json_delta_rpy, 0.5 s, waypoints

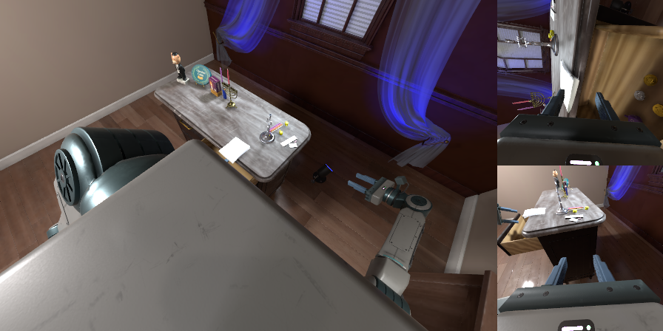R 660 -74 941, 16 89 -43, 99 -17 0, 50. L 341 434 868, 89 22 -41, -40 -7 -91, 59. Camera 102 47 1614, 37 35 -86, 68 -73 0

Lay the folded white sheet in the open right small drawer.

{"right": {"position": {"x": -0.1, "y": -0.5, "z": 0.1}, "rotation": {"roll": 0.5, "pitch": 0.1, "yaw": -0.1}}, "left": {"position": {"x": 1.6, "y": 9.5, "z": -5.4}, "rotation": {"roll": 3.0, "pitch": -11.8, "yaw": -9.5}}}
